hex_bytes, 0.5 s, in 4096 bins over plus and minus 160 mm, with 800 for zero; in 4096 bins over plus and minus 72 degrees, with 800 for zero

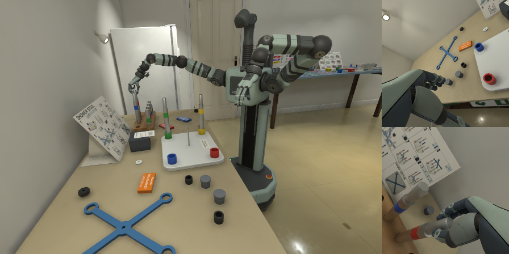R -417 279 1320, 1 100 1, -92 1 -38, 14, tips 13 26 104, 20 52 105, 5 53 105, -9 34 52. L 218 227 791, 0 100 0, 72 0 70, 81, tips 13 10 103, 18 -89 104, 3 -89 105, -11 -90 102. Base. Camera 521, -2 40 92, 100 5 0

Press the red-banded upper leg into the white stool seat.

87A7B93FB7F87F77C7FFC80080080080080080080080080080080D7DC800800800800800800000800800800800800800800800800800800800800800800
